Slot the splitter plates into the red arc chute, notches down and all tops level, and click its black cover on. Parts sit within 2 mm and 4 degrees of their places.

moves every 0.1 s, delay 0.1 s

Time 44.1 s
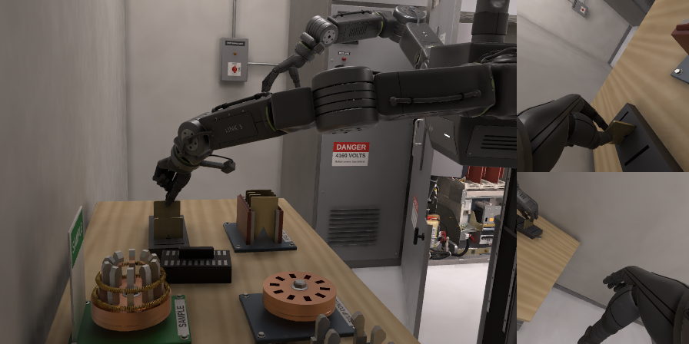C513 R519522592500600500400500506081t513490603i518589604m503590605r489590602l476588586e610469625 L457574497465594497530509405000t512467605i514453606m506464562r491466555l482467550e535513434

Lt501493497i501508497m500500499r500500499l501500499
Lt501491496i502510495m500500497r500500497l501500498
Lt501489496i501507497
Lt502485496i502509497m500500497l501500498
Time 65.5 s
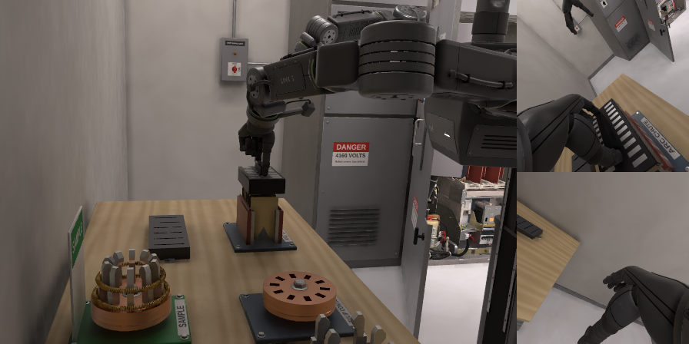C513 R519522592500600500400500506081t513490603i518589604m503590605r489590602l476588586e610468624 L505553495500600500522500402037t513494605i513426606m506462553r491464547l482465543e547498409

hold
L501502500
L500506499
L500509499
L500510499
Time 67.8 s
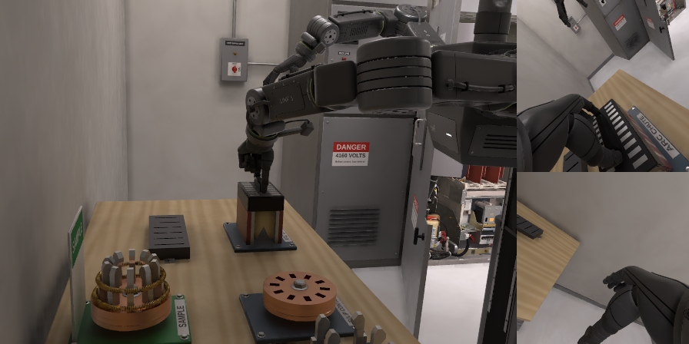C513 R520522592500600500400500506081t513490603i518589604m503590605r489590602l476588586e610468624 L505562495500600501522501402038t513495604i513427606m506462553r491464547l482465543e546503410

L501508499
L501504499
L501500499
L501496499
hold
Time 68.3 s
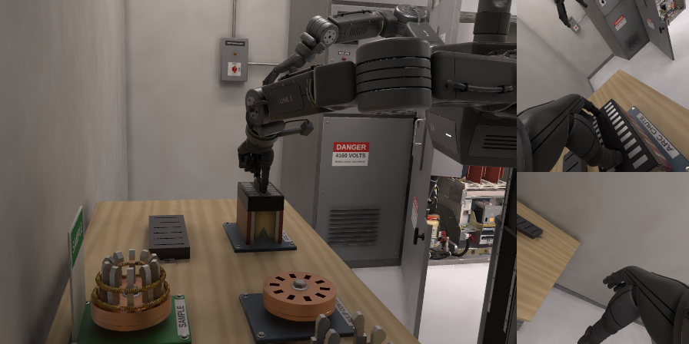C513 R519522592500600500400500506081t513490603i518589604m503590605r489590602l476588586e610468624 L505562495500600501522501402038t513495604i513427606m506462553r491464547l482465543e546503410

hold
hold
hold
hold
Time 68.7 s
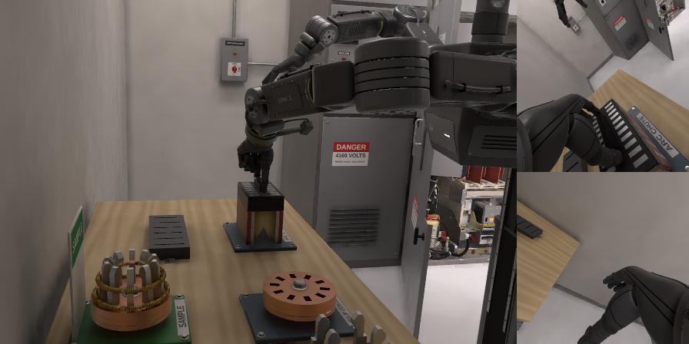C513 R519522592500600500400500506081t513490603i518589604m503590605r489590602l476588586e610468624 L505561495500600501522500402039t513495604i513426606m506462553r491464547l482465543e546503410

L501498500t499491500i500509500
L501499500t500497500i500503500
Lt500501500i500499500
L501500500t500501500i500498500
Lt500502500i500498500
L501498499t500502500i500497500
L501494499t500507500i500494500m500500501r500501501l500500501
L501487499i500495500m500501505r500502503e501493499
L502477499m500502506r500501505l501502504e501488500
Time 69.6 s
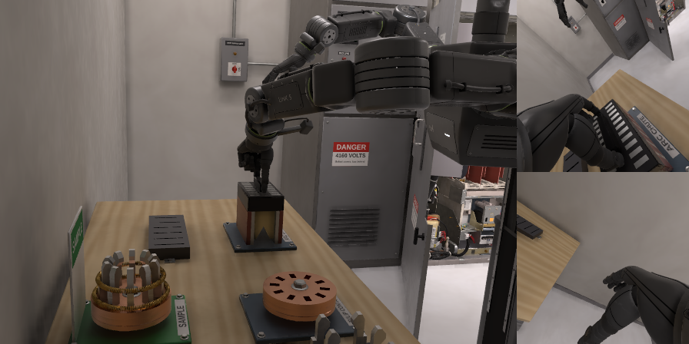C513 R519522592500600500400500506081t513490603i518589604m503590605r489590602l476588586e610468624 L505561495500600500522500402047t513500605i513420606m506462553r491465547l481465543e546502410

L502468497m500501506r500501504l500501503e503483498
L501460489m500500505l501501505
L501455480t499499500r500500502
L500458472m500500503l501501503
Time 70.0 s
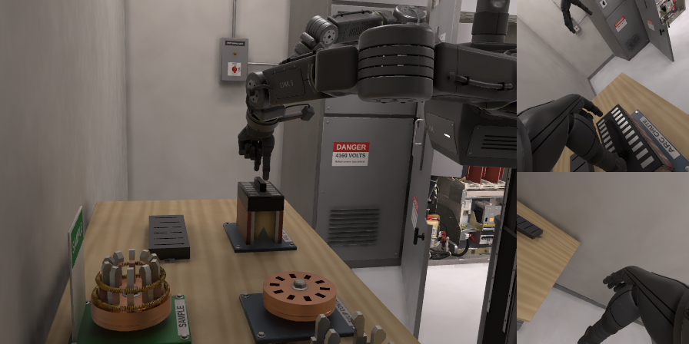C513 R519522592500600500400500506081t513490603i518589604m503590605r489590602l476588586e610468624 L505551494500600500522500402050t513504604i513419606m506464560r491466552l482467547e548497408

L501464469r500500502l500500501
L501473472r500500502l500500501
L501480478l500500501
L501488486r500500502
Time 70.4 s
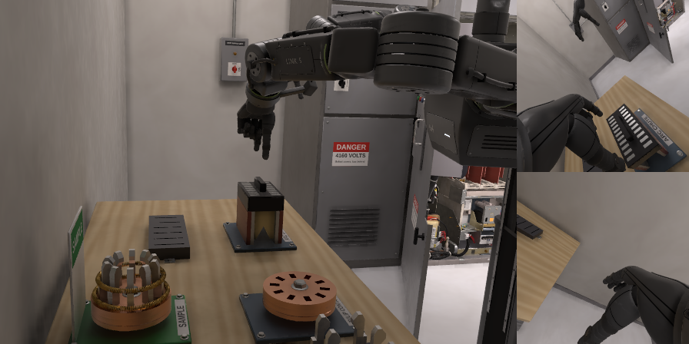C513 R519522592500600500400500506081t513490603i518589604m503590605r489590602l476588586e610468624 L504541485500600501522501402049t512503604i513419606m506464562r491466554l482467549e552495402

hold
hold
hold
L501499499
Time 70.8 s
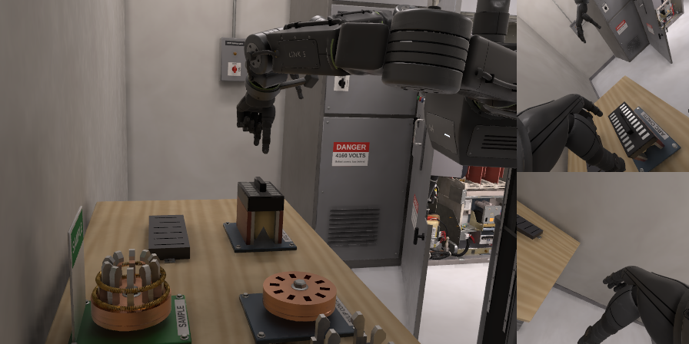C513 R519522592500600500400500506081t513490603i518589604m503590605r489590602l476588586e610468624 L504539483500600501522500402049t512503604i513419606m506464563r491466556l482467550e553495401

hold
hold
hold
hold
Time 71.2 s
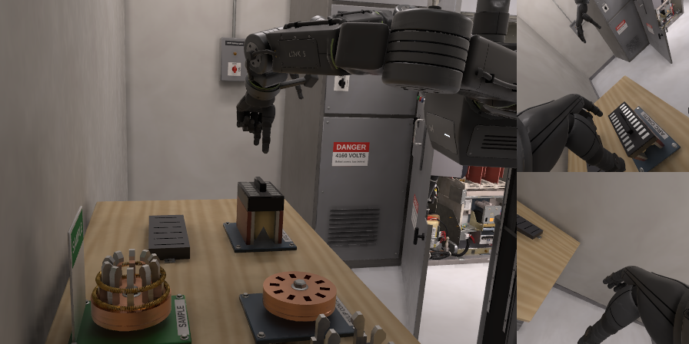C513 R519522592500600500400500506081t513490603i518589604m503590605r489590602l476588586e610468624 L504539483500600500522500402049t512503604i513419606m506464563r491466556l482467550e553495401

hold
hold
hold
hold
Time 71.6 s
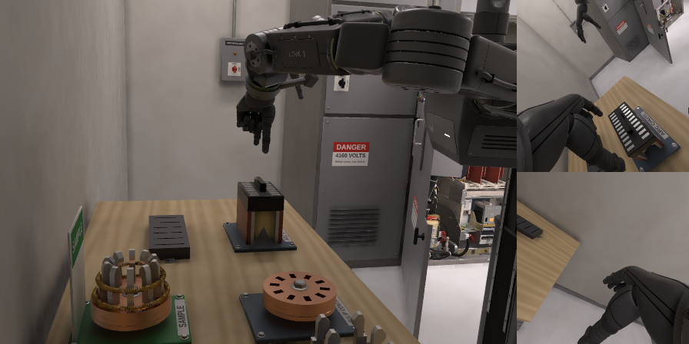C513 R519522592500600500400500506081t513490603i518589604m503590605r489590602l476588586e610468624 L504539483500600500522500402049t512503604i513419606m506464563r491466556l482467550e553495401

done
